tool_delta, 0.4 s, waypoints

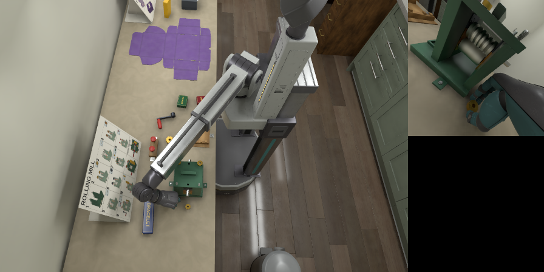R -77 1350 354, 0 100 0, 100 0 4, 20, tips 15 29 122, 24 63 123, 6 64 123, -9 31 78, -18 32 70. Base. Camera 1370, 6 88 47, 100 -6 0

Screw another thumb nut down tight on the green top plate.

R500500489500499500485t501509498i499496499m500495498r500498494l502498493 B501500500
